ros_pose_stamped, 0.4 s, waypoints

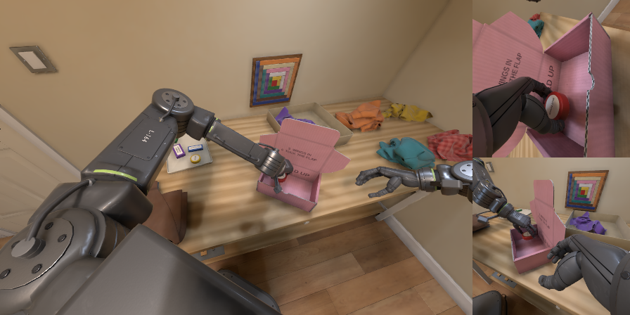R 541 -213 951, -46 44 -77, 69 72 0, 34, tips 13 16 104, 18 63 105, 3 63 105, -11 63 102, -23 65 92. L 536 50 864, 21 22 -95, -75 66 -1, 50, tips 13 -13 104, 19 -78 107, 5 -74 105, -9 -36 47, -18 -35 43. Base. Head 27 48. Camera 125 34 1388, 59 30 -74, 45 -89 0
right_pose: {position: {x: 0.5408, y: -0.2127, z: 0.9514}, orientation: {x: -0.350, y: -0.873, z: -0.128, w: 0.316}}
right_gripper: {position: 0.0337}
right_thumb: {thumb_x: 0.0126, thumb_y: 0.0165, thumb_z: 0.1043}
right_index: {index_x: 0.0176, index_y: 0.0628, index_z: 0.1054}
right_middle: {middle_x: 0.0032, middle_y: 0.0628, middle_z: 0.1052}
right_ring: {ring_x: -0.0106, ring_y: 0.0632, ring_z: 0.1018}
right_little: {little_x: -0.0228, little_y: 0.0648, little_z: 0.0920}
left_pose: {position: {x: 0.5361, y: 0.0504, z: 0.8645}, orientation: {x: -0.411, y: 0.899, z: 0.060, w: 0.142}}
left_gripper: {position: 0.0501}
left_thumb: {thumb_x: 0.0126, thumb_y: -0.0135, thumb_z: 0.1043}
left_index: {index_x: 0.0194, index_y: -0.0781, index_z: 0.1070}
left_middle: {middle_x: 0.0049, middle_y: -0.0742, middle_z: 0.1050}
left_ring: {ring_x: -0.0089, ring_y: -0.0357, ring_z: 0.0467}
left_little: {little_x: -0.0185, little_y: -0.0348, little_z: 0.0429}
base: {forward: 0.0000, left: 0.0000, turn_left: 0.000}
head: {pan: 0.469, tilt: 0.837}

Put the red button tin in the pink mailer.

right_pose: {position: {x: 0.5406, y: -0.2125, z: 0.9519}, orientation: {x: -0.350, y: -0.873, z: -0.128, w: 0.315}}
right_thumb: {thumb_x: 0.0127, thumb_y: 0.0164, thumb_z: 0.1043}
right_index: {index_x: 0.0177, index_y: 0.0626, index_z: 0.1053}
right_middle: {middle_x: 0.0032, middle_y: 0.0620, middle_z: 0.1052}
right_ring: {ring_x: -0.0106, ring_y: 0.0624, ring_z: 0.1018}
right_little: {little_x: -0.0236, little_y: 0.0645, little_z: 0.0920}
left_pose: {position: {x: 0.5366, y: 0.0478, z: 0.8219}, orientation: {x: -0.411, y: 0.895, z: 0.072, w: 0.157}}
left_gripper: {position: 0.0353}
left_thumb: {thumb_x: 0.0121, thumb_y: -0.0247, thumb_z: 0.1024}
left_index: {index_x: 0.0194, index_y: -0.0775, index_z: 0.1071}
left_middle: {middle_x: 0.0050, middle_y: -0.0636, middle_z: 0.1033}
left_ring: {ring_x: -0.0090, ring_y: -0.0359, ring_z: 0.0463}
left_little: {little_x: -0.0181, little_y: -0.0349, little_z: 0.0431}
base: {forward: 0.0001, left: -0.0002, turn_left: 0.000}
